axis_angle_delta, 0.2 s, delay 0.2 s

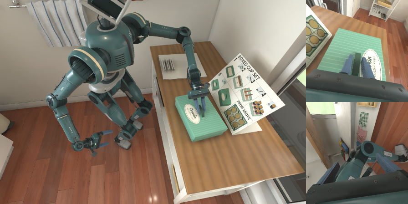R 105 -315 607, 40 77 -50, -17 -47 -86, 110. L 612 1 882, 53 -58 -63, -73 -68 1, 27. Base. Camera 604 -595 1616, -29 55 -78, 89 46 0

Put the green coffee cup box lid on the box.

right position: 0.0 0.0 0.0
left position: -1.8 1.0 6.1; rotation: -0.90 -0.44 0.01 0.4; gripper: 4.9
